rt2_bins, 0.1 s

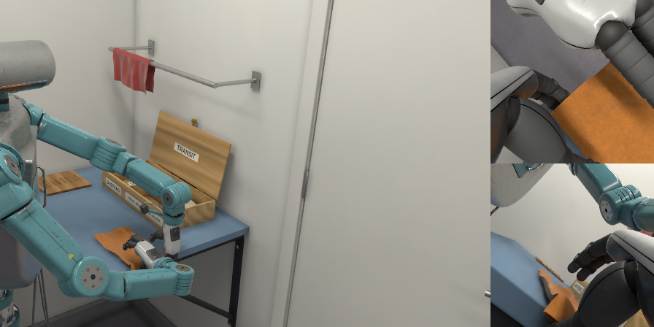R 393 -10 822, -31 70 -65, -26 59 76, 71, tips 15 4 124, 21 90 125, 4 89 125. L 475 28 819, -28 63 -72, -29 66 69, 71, tips 15 -4 124, 21 -90 125, 4 -90 125. Base. Camera 215 -1366 1675, 33 88 -36, 94 -31 9

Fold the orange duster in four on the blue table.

0 128 129 131 128 128 128 66 128 128 128 128 128 128 128 128 128 128 128 130 128 128 128 67 128 128 128 128 128 128 128 128 128 128 128 128
